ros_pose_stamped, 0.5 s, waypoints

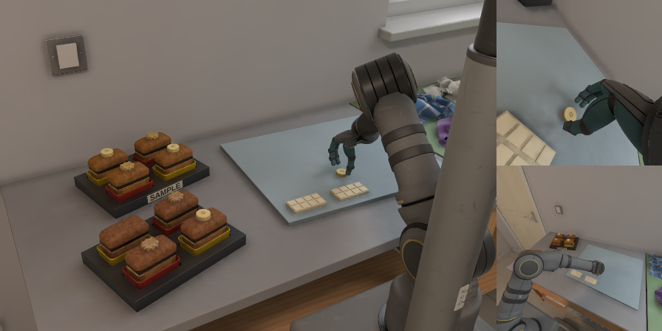R 546 -198 38, 0 0 -100, 100 1 0, 39, tips 13 13 105, 18 65 105, 3 66 105. Base. Camera -325 532 693, 76 -41 -51, -47 -88 1
pose: {position: {x: 0.5464, y: -0.1980, z: 0.0377}, orientation: {x: 0.704, y: 0.710, z: -0.003, w: 0.000}}
gripper: {position: 0.0393}
thumb: {thumb_x: 0.0126, thumb_y: 0.0134, thumb_z: 0.1047}
index: {index_x: 0.0179, index_y: 0.0650, index_z: 0.1051}
middle: {middle_x: 0.0033, middle_y: 0.0656, middle_z: 0.1050}
base: {forward: 0.0000, left: 0.0000, turn_left: 0.000}

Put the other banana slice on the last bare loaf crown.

pose: {position: {x: 0.5465, y: -0.1982, z: 0.0256}, orientation: {x: 0.705, y: 0.710, z: -0.003, w: 0.001}}
gripper: {position: 0.0225}
thumb: {thumb_x: 0.0127, thumb_y: 0.0231, thumb_z: 0.1047}
index: {index_x: 0.0179, index_y: 0.0582, index_z: 0.1051}
middle: {middle_x: 0.0033, middle_y: 0.0564, middle_z: 0.1050}
base: {forward: 0.0000, left: -0.0001, turn_left: 0.000}
